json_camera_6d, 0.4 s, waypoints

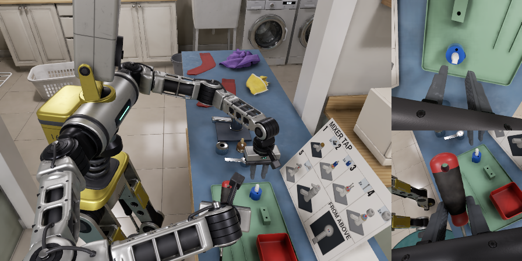R 76 201 732, 13 13 98, 98 10 -15, 29. L 222 159 1035, 0 79 61, -100 4 -5, 28. Base. Camera 882, 0 -79 -62
{"right": {"position": [0.076, 0.201, 0.732], "rotation": [0.121, -0.986, 0.114, 0.984, 0.104, -0.147], "gripper": 0.029}, "left": {"position": [0.222, 0.159, 1.035], "rotation": [0.060, 0.614, -0.787, -0.998, 0.038, -0.046], "gripper": 0.028}, "base": [0.000, 0.000, 0.000]}

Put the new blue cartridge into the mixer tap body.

{"right": {"position": [0.076, 0.200, 0.732], "rotation": [0.121, -0.986, 0.114, 0.984, 0.104, -0.147], "gripper": 0.019}, "left": {"position": [0.227, 0.202, 1.063], "rotation": [0.068, 0.612, -0.788, -0.998, 0.044, -0.052], "gripper": 0.028}, "base": [0.000, 0.000, 0.000]}
